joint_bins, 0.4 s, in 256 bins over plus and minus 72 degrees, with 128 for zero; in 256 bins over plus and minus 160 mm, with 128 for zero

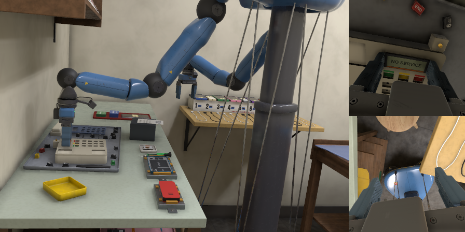R joints -17 28 86 0 -114 17, 567 -66 136, 0 0 -100, 0 -100 0, 94. L joints 76 28 71 0 -99 -8, 209 723 54, 0 0 -100, 93 -37 0, 75. Torso joints 751. Base. Camera -1040 1138 441, 80 -57 -21, -56 -82 8

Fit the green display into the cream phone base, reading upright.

128 128 128 128 128 128 255 128 128 128 128 129 128 187 128 128 128 128
